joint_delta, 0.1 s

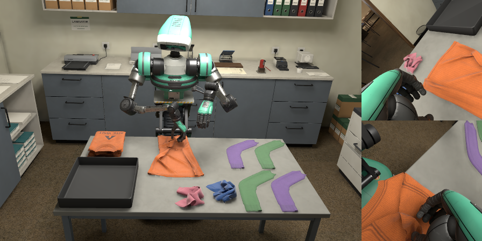R joints 40 20 -59 106 50 -93 -29, 348 4 48, 3 -38 -92, -7 92 -38, 25, tips 15 27 124, 21 66 125, 4 67 125, -12 67 122, -27 68 110. L joints 41 30 -24 112 43 -96 13, 501 143 225, -4 2 -100, -90 43 4, 37, tips 15 -21 125, 21 -73 125, 4 -73 125, -13 -73 122, -28 -75 110. Torso joints 317. Base. Camera 2068 -86 1012, -90 6 -44, 5 100 3

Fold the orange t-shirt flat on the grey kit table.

R491523546536547511488498t500500500i500499501m500499500r500499500l500500500 L500500500500500500500499t500500500i500501500m500501500r500501500l500501500 B500500500
